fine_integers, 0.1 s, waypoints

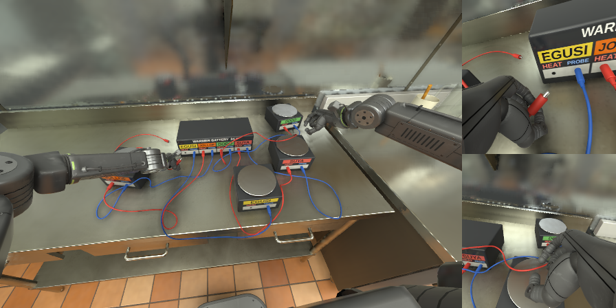R 561 -357 210, 20 51 -84, 94 -34 2, 9, tips 14 24 91, 15 55 92, 5 37 63, -8 34 55, -18 33 49. L 634 124 16, 7 -40 -91, -94 -34 8, 0, tips 14 -36 90, 16 -44 91, 6 -38 52, -9 -37 47, -19 -35 43. Base. Head -10 45. Camera 134 -16 566, 69 -12 -71, -17 -98 0
56099,-35726,21031,-22429,-15886,-6822,878,1439,2429,9063,1450,5456,9166,548,3677,6264,-834,3407,5534,-1838,3340,4928,63425,12370,1595,23185,-15901,4240,0,1366,-3565,9035,1607,-4353,9120,577,-3768,5211,-893,-3658,4679,-1860,-3476,4295,0,0,0,-1753,7844

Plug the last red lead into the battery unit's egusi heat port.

56115,-35697,21046,-22511,-15831,-6848,875,1452,2405,9004,1419,5431,9159,546,3685,6281,-834,3407,5545,-1835,3358,4877,63217,12911,471,21624,-18693,4168,0,1543,-4151,8734,1698,-3902,8828,574,-3767,5256,-816,-3546,4789,-1761,-3381,4357,-21,-56,10,-1697,7844
